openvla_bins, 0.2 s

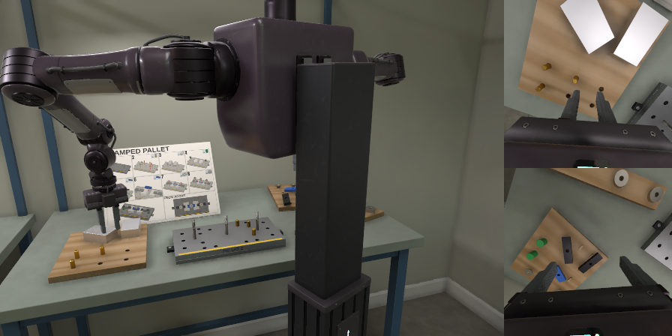R 201 -15 1301, 2 96 26, -58 23 -78, 110. L -421 175 997, 2 96 26, 81 -17 56, 29. Base. Camera 525, -2 -96 -27

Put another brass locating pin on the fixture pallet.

128 128 128 128 128 128 255 111 138 124 128 128 128 66 128 128 128
